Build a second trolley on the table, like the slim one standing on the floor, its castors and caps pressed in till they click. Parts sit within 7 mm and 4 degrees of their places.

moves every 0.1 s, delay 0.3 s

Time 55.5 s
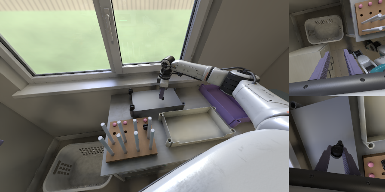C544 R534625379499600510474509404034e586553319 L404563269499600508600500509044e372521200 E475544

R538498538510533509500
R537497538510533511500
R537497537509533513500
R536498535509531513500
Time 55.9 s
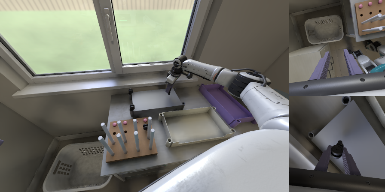C544 R551625396497597525431515430034e592553316 L404563269499600508600500509044e372521200 E475544

R529503529508525511500
R521508521506518509500
R510506511503510505500
hold
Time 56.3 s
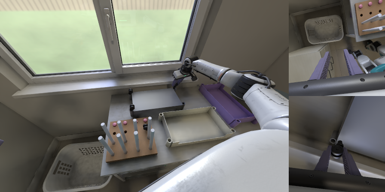C544 R567624411494592539404506472034e595554314 L404563269499600508600500509044e372521200 E475544

R499500500
hold
R500501500
R500504501
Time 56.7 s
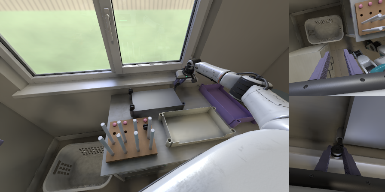C544 R571626415493590544401500485034e594556314 L404563269499600508600500509044e372521200 E475544

R500508501
R500511501
R501512500
R500513500
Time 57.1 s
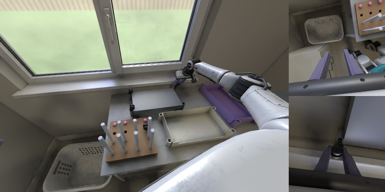C544 R571628416493590543401500484034e594556314 L404563269499600508600500509044e372521200 E475544

R500514500
R500514500
R500513500
R500519499
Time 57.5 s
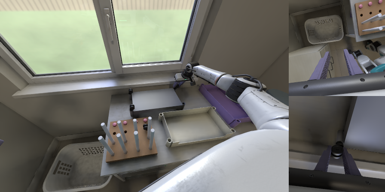C544 R571633416493590543401500484034e592558314 L404563269499600508600500509044e372521201 E475544

R500524499
R500524499
hold
hold
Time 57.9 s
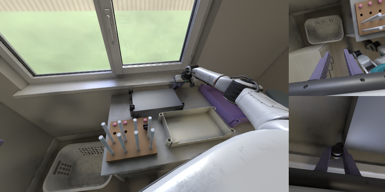C544 R572635417493589545401500484034e591560316 L404563269499600509600500509044e372521202 E475544

R500513499
R500503499497500499520
R500501499
hold
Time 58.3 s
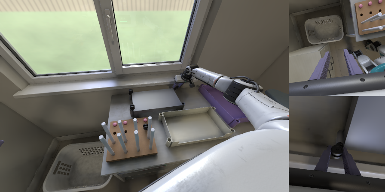C544 R572635418493589546401500485034e591560316 L404563269499600509600500509044e372521202 E475544

hold
R500500499499500500500
hold
R500497500
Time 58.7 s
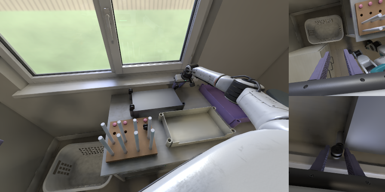C544 R571635416493590544401500484054e591559314 L404563269499600508600500509044e372521201 E475544

R500484500
R500472500
R499468498
R495473494499500500500
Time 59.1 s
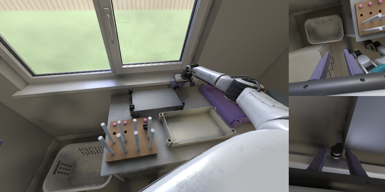C544 R571634416493590543401500484054e591559314 L404563269499600508600500509044e372521200 E475544

R486484482496500500500
R476494469494500499500
R471502461493500499500
R469507457492500499500
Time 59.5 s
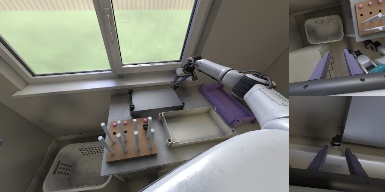C544 R570621414494590542401500485054e595554314 L404563269499600508600500509044e372521201 E475544

R467509456492500499500
R467508456492500499500
R467507456492500499500
R467507456492500499500
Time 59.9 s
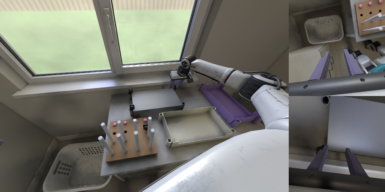C544 R556622396495594533401500485054e600553311 L404563269499600508600500509044e372521201 E475544

R467506456492500499500
R467506456493500500500
R467506456493500500500
R467506456493500499500
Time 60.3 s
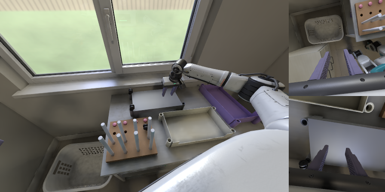C544 R542625377497597523401501485054e599554311 L404563269499600508600500509044e372521201 E475544

R467505457493500499500
R467505457492500499500e482505508
R467504457492500499500
R467503457492500499500
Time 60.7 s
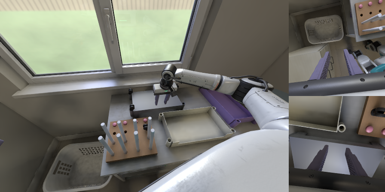C544 R529627360498599514401500485054e595557313 L404563269499600508600500509044e372521201 E475544

R467504455492500499500
R469506457492500499500
R475511466494500499500
R482514477495500500500
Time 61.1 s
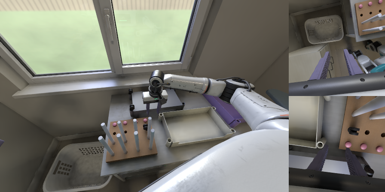C544 R513629339500600502401500485054e586561316 L404563269499600508600500509044e372521200 E475544

R491509488
R497503496499500500500
hold
hold
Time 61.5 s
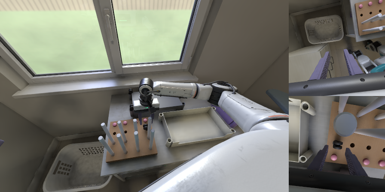C544 R503634326501600493401500486054e577566318 L404563269499600508600500509044e372521200 E475544

R501512500
R502525500
R502528500
R500524500500501501500
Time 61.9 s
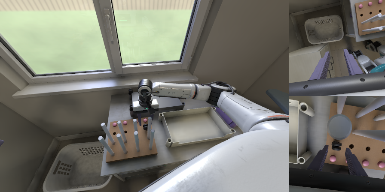C544 R503634325501600493401500486054e576566318 L404563269499600508600500509044e372521200 E475544

R500515500
R500505500
hold
R500499500500500500460
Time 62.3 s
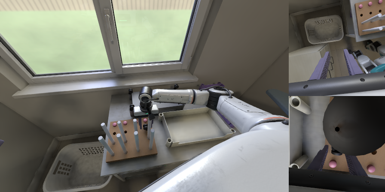C544 R503646325501600493401500486054e576570316 L404563269499600508600500509044e372521200 E475544

R500500500500500500460
R500500500500500500460
hold
R500500500500500500460
R500500500500500500490
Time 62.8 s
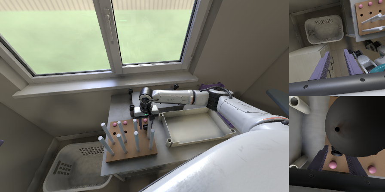C544 R503646325501600493401500486053e576571316 L404563269499600508600500509044e372521200 E475544

R500500500500500500490
R500500500500500500490
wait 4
R500485500
R502471501500497500500
R511468505501486501500
R521473509501473501500
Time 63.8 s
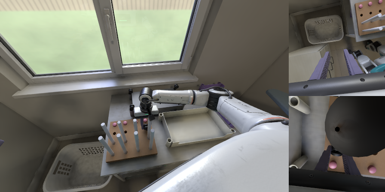C544 R503646325501600493401500486034e576571316 L404563269499600508600500509044e372521200 E475544

R529479513500463501500
R534483516500457501500
R537487518501456502500
R537489519501455502500
